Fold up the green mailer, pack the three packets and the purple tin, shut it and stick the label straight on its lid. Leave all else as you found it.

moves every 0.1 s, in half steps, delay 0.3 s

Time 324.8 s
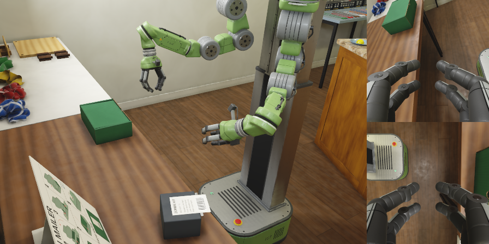C530 R469663604513597477413500451024t519480647i518520646m482520646r482480646e532626641 L527664498438561550578544544024t518520647i518480647m482481646r482520647e594630538

L521486409464492516500
L522486408464492516500
L522486408466490517500
L521488409466490517500
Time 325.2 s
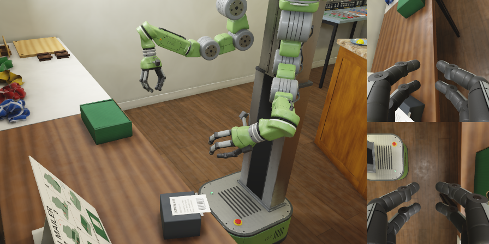C530 R469663604513597477413500451024t519480647i518520646m482520646r482480646e532626641 L531662477428562530569564535024t518520647i518480647m482481646r482520647e596632531

L517490411466490517500
L516494417466490517500
L511508433470490519500
L505526449475492523500
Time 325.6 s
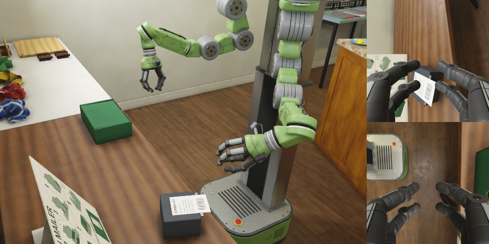C530 R469663604513597477413500451024t519480647i518520646m482520646r482480646e532626641 L535659456419557511558579521024t518520647i518480647m482481646r482520647e598634524

L498540467482494530500
L494550482490496537500
L490560493494498539500
L487566499494498539500
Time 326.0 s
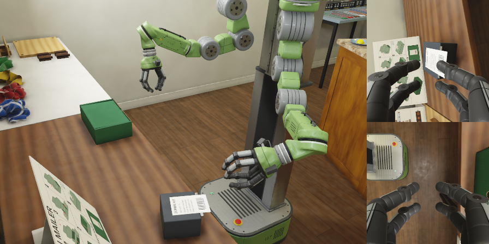C530 R469663604513597477413500451024t519480647i518520646m482520646r482480646e532626641 L536662442410544497544590507024t518520647i518480647m482481646r482520647e600638521

L485564503494498536500
L488558504495498531500
L490546503496498525500
L492532503497498517500
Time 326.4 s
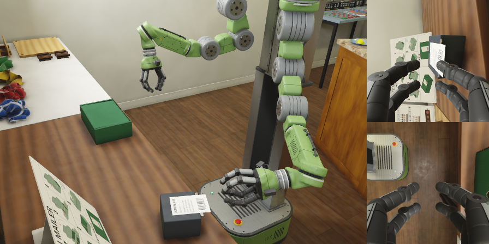C530 R469663604513597477413500451024t519480647i518520646m482520646r482480646e532626641 L534675440402517495517599502024t518520647i518480647m482481646r482520647e600643516

L497516502499498508500
L500504503500500503500
hold
hold
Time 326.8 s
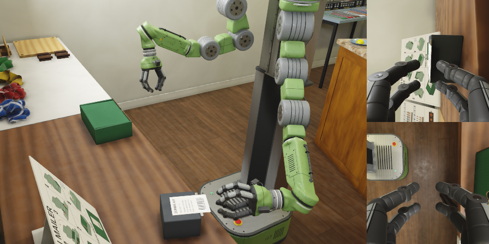C530 R469663604513597477413500451024t519480647i518520646m482520646r482480646e532626641 L532683440400500494500600500024t518520647i518480647m482481646r482520647e599641508

hold
hold
L502496503
hold
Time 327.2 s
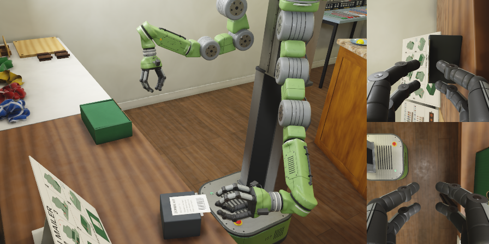C530 R469663604513597477413500451024t519480647i518520646m482520646r482480646e532626641 L532683440400500494500600500024t518520647i518480647m482481646r482520647e599641508

hold
hold
L477498502
L453498499
L447498499
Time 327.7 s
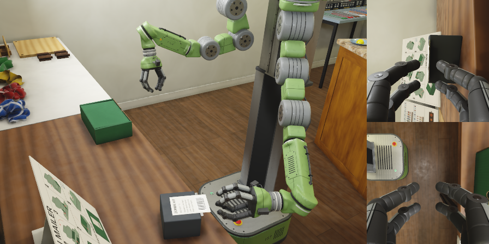C530 R469663604513597477413500451024t519480647i518520646m482520646r482480646e532626641 L532683440400500494500600500024t518520647i518480647m482481646r482520647e599641508

L456500500
L474498501
hold
L502498503
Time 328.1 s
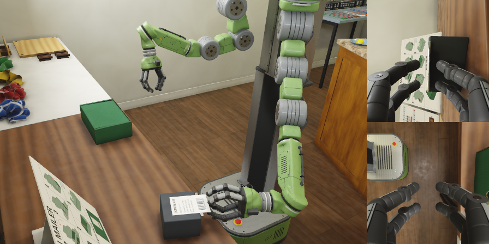C530 R469663604513597477413500451024t519480647i518520646m482520646r482480646e532626641 L522683439400500494500600500024t518520647i518480647m482481646r482520647e594639505

Lt500497500i500503500m500502500r500497500
Lt500494500i500505500m500504500r500495500
Lm500504500r500495500
Lt500494500i500505500m500504500r500495500
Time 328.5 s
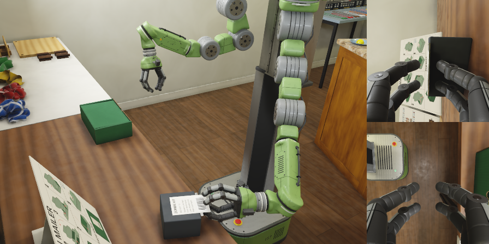C530 R469663604513597477413500451024t519480647i518520646m482520646r482480646e532626641 L521684439400500494500600500023t518519647i518481647m482481646r482520647e594639505

Lt500494500i500505500m500504500r500495500
Lt500494500i500505500m500504500r500495500
Lt500494500i500505500m500504500r500495500
Lt500495500i500505500m500504500r500495500
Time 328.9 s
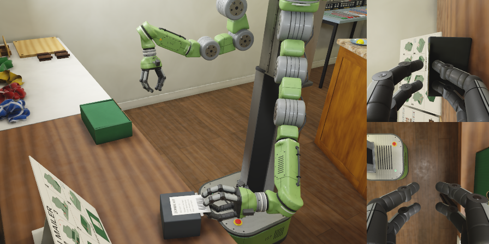C530 R469663604513597477413500451024t519480647i518520646m482520646r482480646e532626641 L520684439400500494500600500009t518511647i518487647m482486646r482513647e594639505

Li500505500m500504500r500495500
Li500502500m500505500r500495500
Li500501499m500505500
Lt500497499i500503499m500501500r500498499
